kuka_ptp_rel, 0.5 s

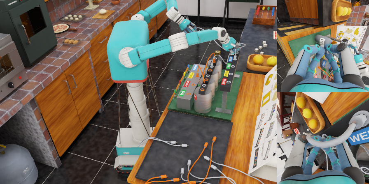R joints 110 37 -106 62 -68 39 60, 697 -97 229, 59 31 -75, -80 34 -49, 5, tips 0 -13 121, 4 0 116, 0 5 116, -14 0 121. L joints 95 64 -68 133 -117 76 121, 455 135 251, 70 -22 -68, 68 49 54, 5, tips 0 13 121, 3 0 116, 0 -6 116, -15 0 121. Torso joints 452. Base. Camera 312 -1725 1138, -13 79 -59, 99 9 -11

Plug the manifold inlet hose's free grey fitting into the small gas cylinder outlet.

R: PTP_REL {A1 -0.99, A2 -0.31, A3 -0.33, A4 -0.01, A5 -0.51, A6 -1.06, A7 0.20}
R: GRIP(0.0)
L: PTP_REL {A1 -0.06, A2 -0.05, A3 -0.05, A4 -0.23, A5 0.00, A6 -0.12, A7 -0.17}
L: GRIP(0.0)
